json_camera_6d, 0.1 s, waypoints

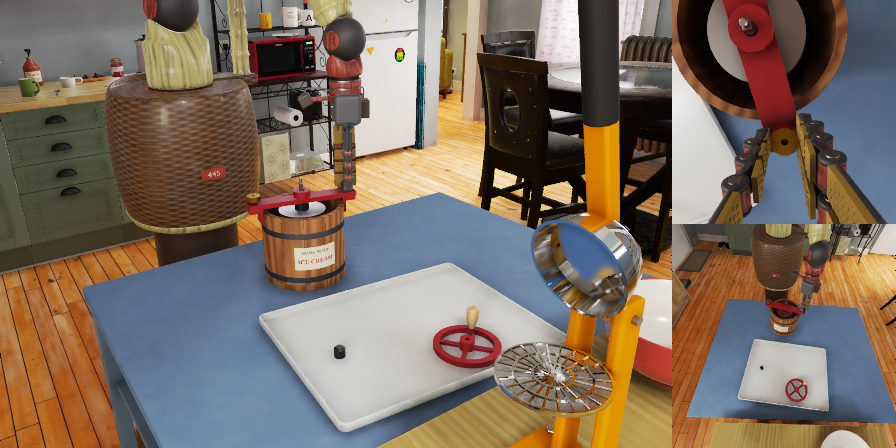R 22 -94 1229, 2 92 38, -11 -38 92, 24. Base. Camera 1435, -3 -92 -38
{"arm": {"position": [0.022, -0.094, 1.229], "rotation": [-0.993, 0.062, -0.097, -0.114, -0.376, 0.920], "gripper": 0.024}, "base": [0.000, 0.000, 0.000]}

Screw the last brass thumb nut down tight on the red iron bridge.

{"arm": {"position": [0.023, -0.095, 1.229], "rotation": [-0.776, -0.227, 0.588, 0.630, -0.303, 0.715], "gripper": 0.013}, "base": [0.001, 0.000, 0.000]}
